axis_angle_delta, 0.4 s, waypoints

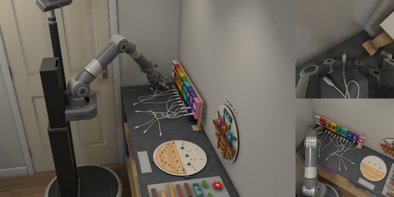R 677 457 888, 44 42 -79, 79 -60 13, 4, tips 0 -16 158, 30 103 172, 0 11 160, -30 99 175. Base. Camera 215 -1890 2144, 13 85 -50, 99 -16 -1

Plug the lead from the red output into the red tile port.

position: -0.9 -2.9 3.6; rotation: -0.03 0.06 -1.00 20.5; gripper: 0.0; thumb: 0.0 1.4 -0.9; index: 0.0 -0.8 0.4; middle: 0.0 -2.2 -1.5; ring: 0.0 0.0 0.0
base: 0.0 0.0 0.0
